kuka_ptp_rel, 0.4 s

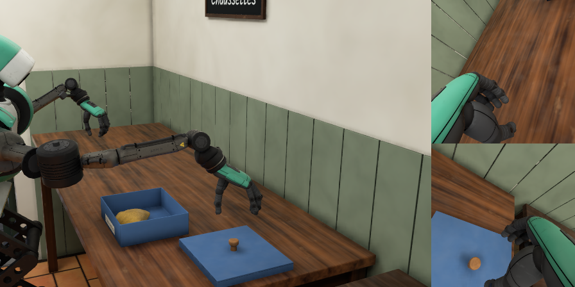R joints 96 52 -77 58 76 -60 12, 696 -431 148, 0 0 -100, 100 -10 0, 77, tips 15 1 125, 21 93 126, 4 93 126, -12 94 122, -27 91 108. L joints -22 58 59 115 92 -89 -30, 369 468 151, 0 1 -100, -86 51 1, 33, tips 15 -23 124, 21 -71 126, 4 -70 125, -13 -71 122, -28 -73 109. Torso joints 200. Base. Camera 317 -1589 661, 26 93 -27, 96 -27 1

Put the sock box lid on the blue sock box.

R: PTP_REL {A1 -6.64, A2 0.28, A3 -0.11, A4 1.23, A5 -1.71, A6 6.38, A7 2.15}
R: GRIP(47.5)
R: SET_thumb({thumb_x 0.1, thumb_y 13.3, thumb_z 0.1})
R: SET_index({index_x 0.0, index_y -14.4, index_z 0.0})
R: SET_middle({middle_x 0.0, middle_y -9.9, middle_z 0.1})
R: SET_ring({ring_x 0.0, ring_y -11.5, ring_z 0.0})
R: SET_little({little_x 0.4, little_y -8.7, little_z -0.1})
L: PTP_REL {A1 0.00, A2 -0.07, A3 0.05, A4 -0.08, A5 0.02, A6 -0.04, A7 -0.12}
L: GRIP(32.9)
